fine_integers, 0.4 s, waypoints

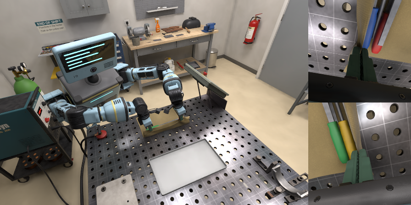R 547 105 71, 9 18 -98, 91 -41 1, 2. L 629 302 76, 9 18 -98, -91 42 0, 2. Base. Camera 1079 -278 807, -60 49 -63, 68 73 -8
54683,10532,7076,-25411,-16439,-2619,191,62935,30161,7562,-15935,24955,1593,210,0,0,0

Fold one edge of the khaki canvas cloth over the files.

50945,12111,5224,-25370,-16465,-2613,4192,58993,31864,5116,-15977,25019,1592,4210,22,7,-1
